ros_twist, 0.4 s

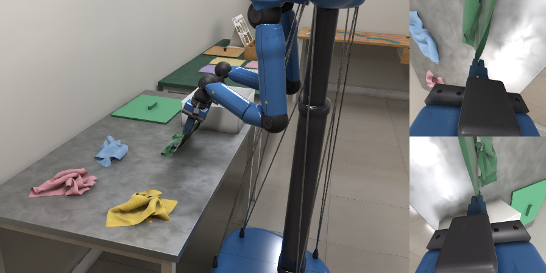R 371 -123 932, 36 0 -93, 93 -1 36, 2. L 373 120 932, 36 0 -93, -93 0 -36, 2. Base. Camera -140 1739 1612, 24 -89 -38, -96 -27 4

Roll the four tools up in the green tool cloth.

right_twist: {linear: {x: 0.061, y: -0.002, z: 0.051}, angular: {x: -0.02, y: -0.11, z: 0.00}}
right_gripper: {position: 0.000}
left_twist: {linear: {x: 0.062, y: -0.002, z: 0.052}, angular: {x: 0.00, y: -0.11, z: 0.00}}
left_gripper: {position: 0.000}
cmd_vel: {linear: {x: 0.000, y: 0.000}, angular: {z: 0.000}}
